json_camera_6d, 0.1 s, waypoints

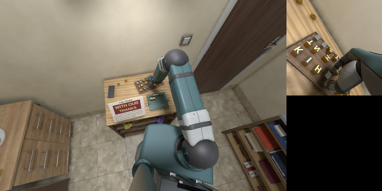R 74 -103 1058, 17 46 87, -41 -77 49, 15, tips 15 26 124, 15 68 125, 6 44 74. Base. Head 14 63. Camera 950, 0 -45 -89
{"arm": {"position": [0.074, -0.103, 1.058], "rotation": [-0.898, 0.436, -0.058, -0.407, -0.774, 0.485], "gripper": 0.015, "thumb": [0.015, 0.026, 0.124], "index": [0.015, 0.068, 0.125], "middle": [0.006, 0.044, 0.074]}, "base": [0.000, 0.000, 0.000], "head": [0.245, 1.104]}

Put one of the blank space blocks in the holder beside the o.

{"arm": {"position": [0.074, -0.105, 1.063], "rotation": [-0.863, 0.503, -0.045, -0.462, -0.749, 0.475], "gripper": 0.015, "thumb": [0.015, 0.026, 0.124], "index": [0.015, 0.068, 0.125], "middle": [0.006, 0.043, 0.073]}, "base": [0.000, 0.000, -0.001], "head": [0.243, 1.103]}
